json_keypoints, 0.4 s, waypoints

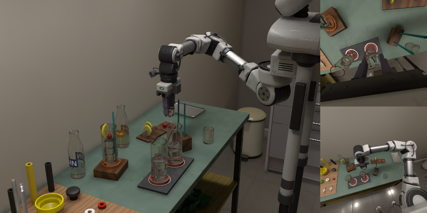R 583 241 1077, -1 0 -100, -4 -100 0, 33. Base. Camera -78 1536 1701, 44 -81 -39, -88 -47 -1
{"arm": {"points": [583.8, 240.6, 1196.9, 584.0, 267.6, 1077.0, 582.1, 214.6, 1076.8]}, "base": [0.0, 0.0, 0.000]}

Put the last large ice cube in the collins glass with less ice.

{"arm": {"points": [547.5, 266.8, 1189.2, 546.4, 290.7, 1069.5, 546.2, 245.7, 1069.0]}, "base": [0.1, 0.1, 0.000]}
